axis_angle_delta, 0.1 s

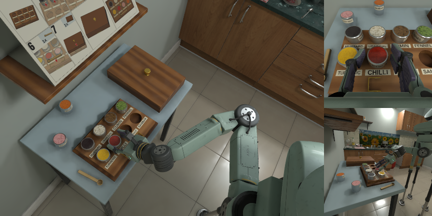R 713 -144 834, 78 -21 -58, -26 -97 0, 59. Base. Camera 535 190 1775, 5 -50 -86, -94 -32 13

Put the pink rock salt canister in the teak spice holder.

position: 0.6 0.2 2.5
base: 0.0 0.0 0.0
